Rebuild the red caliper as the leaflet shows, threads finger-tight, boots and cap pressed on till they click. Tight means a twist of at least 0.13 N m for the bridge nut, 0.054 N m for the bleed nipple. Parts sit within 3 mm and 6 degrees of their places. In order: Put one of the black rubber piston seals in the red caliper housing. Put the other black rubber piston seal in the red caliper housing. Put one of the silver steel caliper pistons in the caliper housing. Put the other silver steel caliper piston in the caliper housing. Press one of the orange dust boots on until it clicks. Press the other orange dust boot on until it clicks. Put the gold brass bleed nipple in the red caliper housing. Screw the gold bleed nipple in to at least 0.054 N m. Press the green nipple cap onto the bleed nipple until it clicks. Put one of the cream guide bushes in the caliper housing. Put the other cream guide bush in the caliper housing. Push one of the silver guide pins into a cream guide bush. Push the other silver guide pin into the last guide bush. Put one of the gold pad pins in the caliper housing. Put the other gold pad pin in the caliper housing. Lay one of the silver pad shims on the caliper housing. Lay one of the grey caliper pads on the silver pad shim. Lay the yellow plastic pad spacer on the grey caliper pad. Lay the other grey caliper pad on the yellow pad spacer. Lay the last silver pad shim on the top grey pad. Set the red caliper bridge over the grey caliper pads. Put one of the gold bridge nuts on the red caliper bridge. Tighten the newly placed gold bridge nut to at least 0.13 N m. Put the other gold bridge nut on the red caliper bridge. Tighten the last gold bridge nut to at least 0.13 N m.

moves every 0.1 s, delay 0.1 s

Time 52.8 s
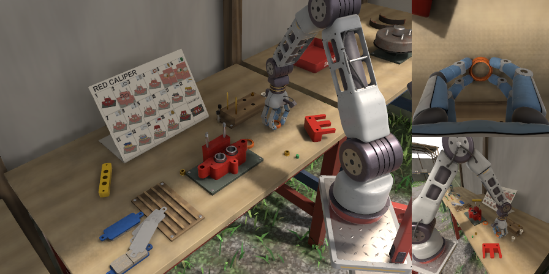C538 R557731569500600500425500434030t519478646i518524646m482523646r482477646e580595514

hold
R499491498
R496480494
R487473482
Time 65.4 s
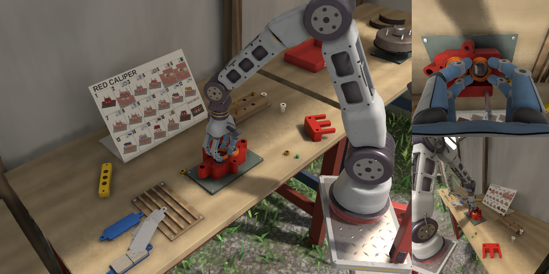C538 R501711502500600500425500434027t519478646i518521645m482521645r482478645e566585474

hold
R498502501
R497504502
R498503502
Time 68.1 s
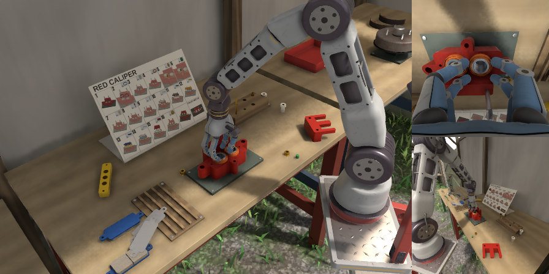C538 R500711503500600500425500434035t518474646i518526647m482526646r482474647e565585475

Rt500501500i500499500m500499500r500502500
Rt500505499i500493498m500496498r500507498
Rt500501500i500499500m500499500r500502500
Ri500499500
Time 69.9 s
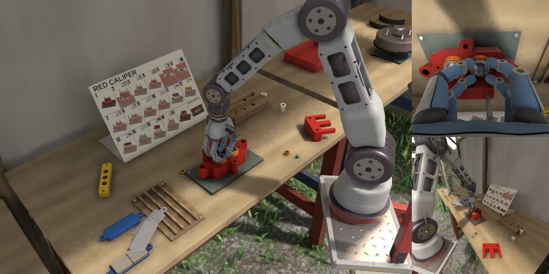C538 R500713503500600500425500434020t518481646i518518645m482517646r482483646e563586476

R500491500t500500501i500501501r500498501
R501471500t500502499i500496499m500496499r500504499
R502453504500503500500t500501500i500500501m500501500r500500501
R506448515500513500500i500501500m500501500r500499500
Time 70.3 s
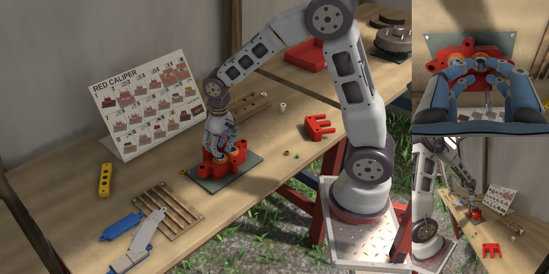C538 R500705503500600500425500434019t518482646i518517646m482517646r482483646e567584474

R510453529500525500500i500502501
R515469543500536500500
R518486553500544500500
R519498557499547500500
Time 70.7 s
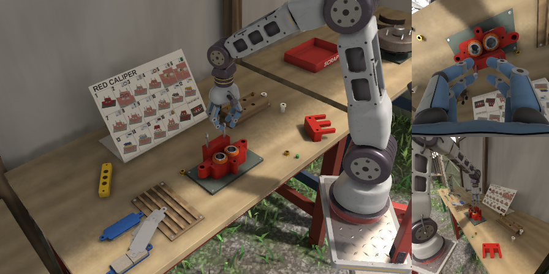C538 R506689517500600500404500471021t518481647i518519647m482519646r482481646e577581473

R520501556500548500500
R520502556500548499500
R520502557500548500500
R519503557501548500500
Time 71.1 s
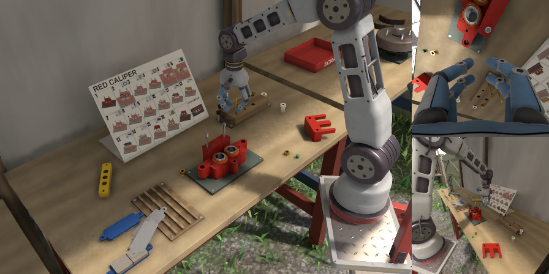C538 R515689541500600499409500541021t518481647i518519647m482519646r482481646e577582482

R520502556501548499500
R520502556501548499500
R519502557501548500500
R519502556500547500500
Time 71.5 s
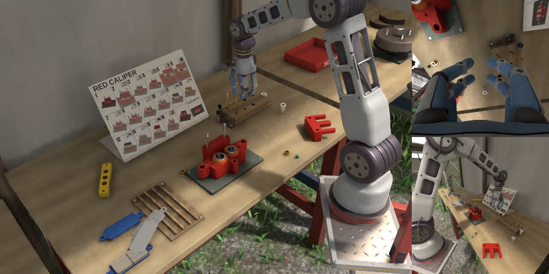C538 R525690565500600500459500591021t518481647i518519647m482519646r482481646e576587495

R520503556500547500500
R520503556501548500500
R519505556501548500500
R519515553501545500500
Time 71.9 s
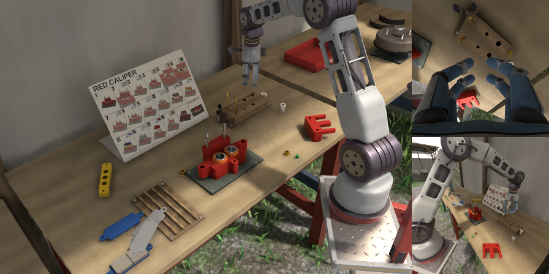C538 R534691589500600500529500596021t518481647i518519647m482519646r482481646e576593509

R517528548501540500500
R511539533500528500500
R506545518500516500500
R502538507501507500500
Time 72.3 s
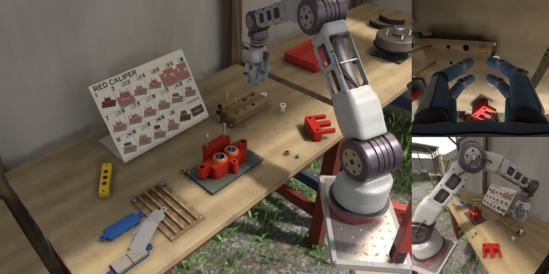C538 R541704606500600499572501570021t518481647i518519647m482519646r482481646e576604525

R501526502
R500512500
hold
hold
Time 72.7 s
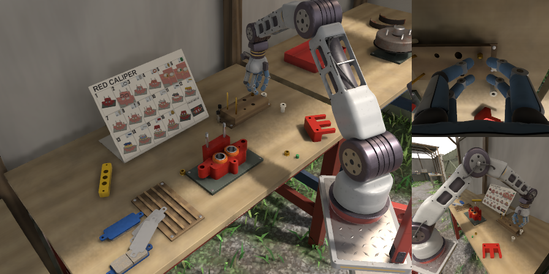C538 R542713607500600500574500567021t518481647i518519647m482519646r482481646e574609529

hold
R499507500
R499515501500501500500
R499517501
R500513500
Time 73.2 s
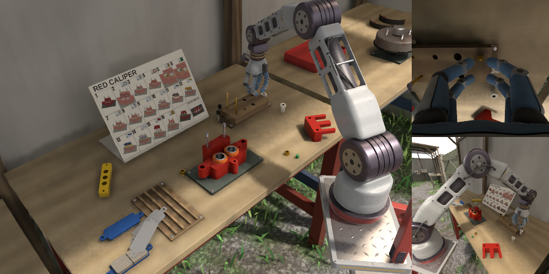C538 R541717608500600500574500567021t518481647i518519647m482519646r482481646e574610530

R500508500
hold
hold
Rt500502500i500498500m500499500r500501500
